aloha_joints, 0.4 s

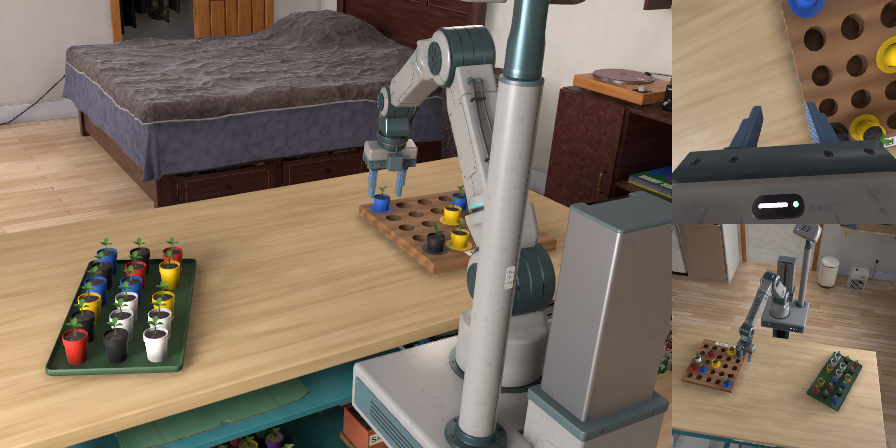R joints 7 31 -6 92 4 46 -1, 632 -115 141, 19 -4 -98, -23 -97 -1, 53. Torso joints 503. Base. Camera -780 771 779, 81 -44 -40, -46 -89 3
[0.126, 0.541, -0.100, 1.610, 0.073, 0.803, -0.020, 0.48, 0.503, 0.000, 0.000, 0.000]

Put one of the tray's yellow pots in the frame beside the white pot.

[-0.050, 0.529, -0.079, 1.635, 0.028, 0.816, 0.113, 0.48, 0.503, 0.000, 0.000, 0.000]
